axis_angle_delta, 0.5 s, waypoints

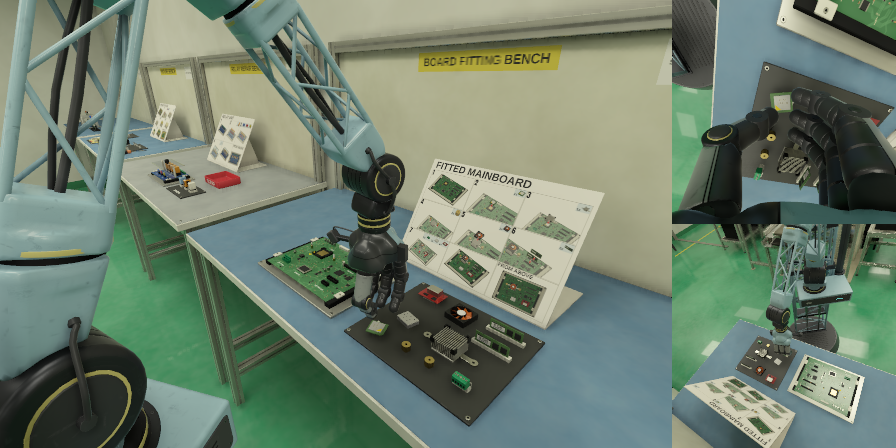R 495 -246 72, 5 -1 -100, 96 -28 5, 13, tips 0 -19 176, 30 17 178, 0 17 178, -30 17 178. Base. Camera -105 -378 527, 86 30 -41, 31 -95 -5

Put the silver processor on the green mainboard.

position: 0.0 -0.2 -0.9; rotation: 0.02 0.10 1.00 6.1; gripper: 1.3; thumb: 0.0 0.0 0.0; index: 0.0 0.0 0.0; middle: 0.0 0.0 0.0; ring: 0.0 0.0 0.0
base: 0.0 0.0 0.0
